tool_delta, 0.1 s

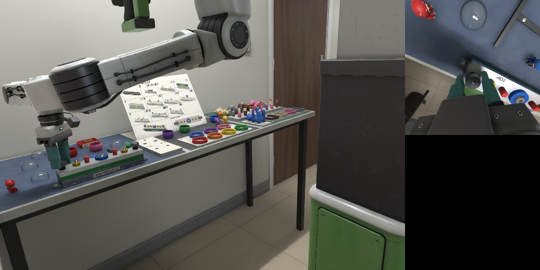R -459 296 831, 0 100 0, 20 0 98, 36. Base. Camera 1171, -2 27 96, 100 7 0

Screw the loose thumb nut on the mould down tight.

R499500499500500440500 B500500500
